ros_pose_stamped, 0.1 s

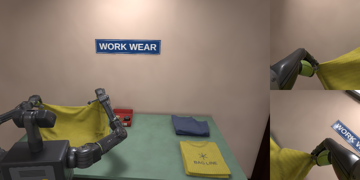R 715 -244 324, 72 2 -70, 65 32 68, 0, tips 15 38 125, 22 52 126, 3 50 126, -12 47 122, -28 49 110. L 709 237 285, 71 1 -70, -70 6 -71, 0, tips 15 -36 125, 21 -52 126, 1 -50 127, -13 -47 122, -27 -49 110. Base. Camera -811 -421 994, 92 -8 -37, -8 -100 0
right_pose: {position: {x: 0.7147, y: -0.2436, z: 0.3242}, orientation: {x: 0.532, y: 0.751, z: 0.235, w: 0.311}}
right_gripper: {position: 0.0000}
right_thumb: {thumb_x: 0.0152, thumb_y: 0.0378, thumb_z: 0.1250}
right_index: {index_x: 0.0220, index_y: 0.0517, index_z: 0.1261}
right_middle: {middle_x: 0.0029, middle_y: 0.0497, middle_z: 0.1258}
right_ring: {ring_x: -0.0123, ring_y: 0.0469, ring_z: 0.1220}
right_little: {little_x: -0.0279, little_y: 0.0486, little_z: 0.1095}
left_pose: {position: {x: 0.7089, y: 0.2371, z: 0.2855}, orientation: {x: -0.635, y: 0.668, z: -0.261, w: 0.286}}
left_gripper: {position: 0.0000}
left_thumb: {thumb_x: 0.0152, thumb_y: -0.0361, thumb_z: 0.1248}
left_index: {index_x: 0.0208, index_y: -0.0517, index_z: 0.1260}
left_middle: {middle_x: 0.0014, middle_y: -0.0500, middle_z: 0.1268}
left_ring: {ring_x: -0.0125, ring_y: -0.0470, ring_z: 0.1217}
left_little: {little_x: -0.0274, little_y: -0.0492, little_z: 0.1097}
base: {forward: 0.0000, left: 0.0000, turn_left: 0.000}

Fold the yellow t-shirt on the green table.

right_pose: {position: {x: 0.7111, y: -0.2475, z: 0.3238}, orientation: {x: 0.529, y: 0.754, z: 0.236, w: 0.310}}
right_thumb: {thumb_x: 0.0190, thumb_y: 0.0721, thumb_z: 0.1084}
right_index: {index_x: 0.0194, index_y: 0.0314, index_z: 0.1170}
right_middle: {middle_x: 0.0045, middle_y: 0.0401, middle_z: 0.1203}
right_little: {little_x: -0.0279, little_y: 0.0495, little_z: 0.1095}
left_pose: {position: {x: 0.6995, y: 0.2332, z: 0.2842}, orientation: {x: -0.638, y: 0.667, z: -0.256, w: 0.287}}
left_thumb: {thumb_x: 0.0192, thumb_y: -0.0701, thumb_z: 0.1089}
left_index: {index_x: 0.0191, index_y: -0.0317, index_z: 0.1172}
left_middle: {middle_x: 0.0045, middle_y: -0.0387, middle_z: 0.1208}
left_ring: {ring_x: -0.0125, ring_y: -0.0476, ring_z: 0.1217}
left_little: {little_x: -0.0275, little_y: -0.0491, little_z: 0.1097}
base: {forward: 0.0061, left: 0.0094, turn_left: -0.009}
